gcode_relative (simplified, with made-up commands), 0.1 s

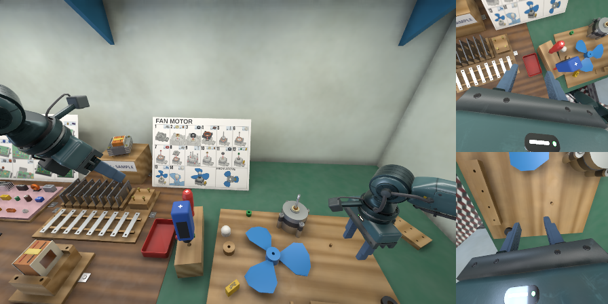R 421 -308 116, 0 -1 -100, 100 10 0, 47. L 446 288 312, 44 -25 -86, -50 -86 0, 56. Base. Camera 118 4 582, 84 4 -54, 5 -100 0

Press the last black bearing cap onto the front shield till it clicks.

T1 G91 G1 X-17.0 Y-14.4 Z-8.8
